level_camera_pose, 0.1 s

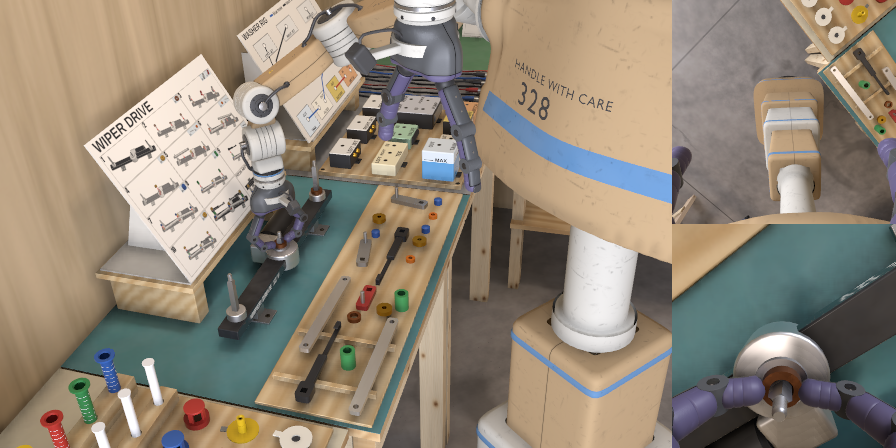R -172 864 1279, 2 100 0, -83 1 -56, 20, tips 0 -20 129, 0 17 129. L 69 389 738, 0 100 0, -54 0 84, 126, tips 0 75 146, 0 -74 147. Base. Camera 915, -4 54 84, 100 7 0
R457716570502600500417501444020t500500500i500500500 L517597435500600500446500584126t500500500i500500500 B500500500

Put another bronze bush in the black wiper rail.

R457716570502600500417502444024t500497500i500503500
